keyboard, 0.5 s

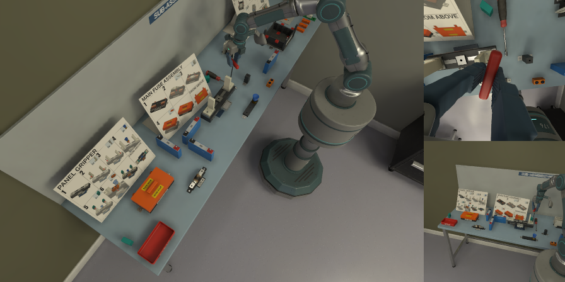R 183 1071 1062, -2 100 0, 84 2 54, 17. Base. Camera 1334, 5 88 47, 100 -6 0

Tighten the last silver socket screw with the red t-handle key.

> f6 x17
